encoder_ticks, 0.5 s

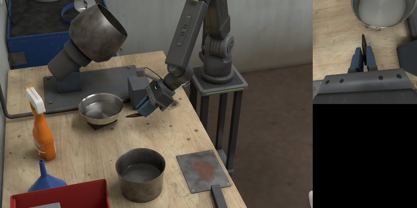R joints -46 16 123 100 -32 115, 343 228 969, 72 0 -70, 0 -100 0, 11. Camera 576 1381 1835, -19 -79 -58, -97 24 -1
1528,2229,3444,3180,1689,3352,11

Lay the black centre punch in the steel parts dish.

1651,2190,3355,3360,1704,3083,0
